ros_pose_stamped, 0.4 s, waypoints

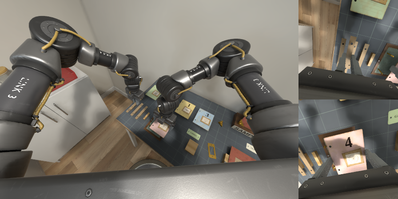R 375 -100 53, 0 0 -100, -65 -76 0, 99. L 533 60 67, 0 0 -100, -65 -76 0, 15. Base. Camera 125 -4 609, 62 -4 -79, -6 -100 0
right_pose: {position: {x: 0.3753, y: -0.0997, z: 0.0528}, orientation: {x: 0.939, y: -0.345, z: -0.001, w: 0.001}}
right_gripper: {position: 0.0994}
left_pose: {position: {x: 0.5332, y: 0.0601, z: 0.0670}, orientation: {x: -0.938, y: 0.345, z: -0.001, w: 0.000}}
left_gripper: {position: 0.0153}
base: {forward: 0.0000, left: 0.0000, turn_left: 0.000}

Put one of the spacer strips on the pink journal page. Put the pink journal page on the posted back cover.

right_pose: {position: {x: 0.3732, y: -0.0992, z: 0.0524}, orientation: {x: 0.939, y: -0.345, z: -0.002, w: 0.001}}
right_gripper: {position: 0.0960}
left_pose: {position: {x: 0.5331, y: 0.0596, z: 0.0671}, orientation: {x: -0.939, y: 0.345, z: -0.001, w: 0.000}}
left_gripper: {position: 0.0118}
base: {forward: -0.0002, left: 0.0000, turn_left: 0.000}
